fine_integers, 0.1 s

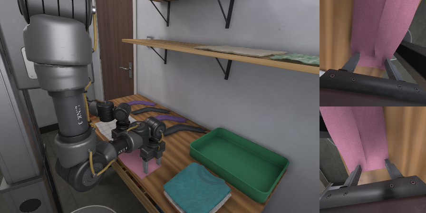R 345 -145 14, -1 0 -100, 96 27 -1, 68. L 275 40 14, 0 0 -100, -96 -27 0, 72. Base. Camera 57 -663 585, 47 78 -41, 87 -49 5
34459,-14525,1420,-18883,-25006,80,6782,27500,4041,1360,25036,-18954,14,7176,0,0,0

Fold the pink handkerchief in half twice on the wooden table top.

34306,-14606,1214,-18854,-24982,154,6788,27350,4015,1155,25001,-18905,-84,7157,0,0,-1
